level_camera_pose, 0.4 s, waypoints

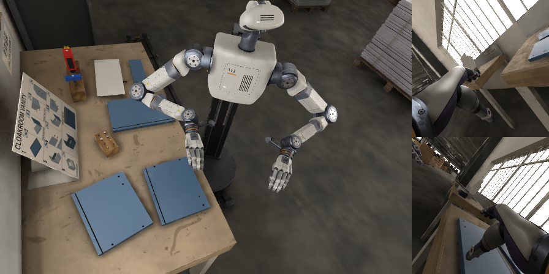R 119 943 625, 11 76 -64, 14 -64 -75, 96, tips 15 -12 123, 21 106 124, 4 106 125, -13 107 122, -28 104 102. L 456 948 559, -26 77 -59, 32 64 70, 96, tips 15 12 123, 21 -106 124, 4 -106 125, -13 -107 122, -28 -104 102. Base. Camera 1888, 13 76 63, 99 -16 0
R530736406511576436514436425096t500500500i500500500m500500500r500500500l500500500 L614737390474577441532564570096t500500500i500500500m500500500r500500500l500500500 B500500500

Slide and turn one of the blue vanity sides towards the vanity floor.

R493736408487575435484434427096 L580737374460577450549564559096t501500500
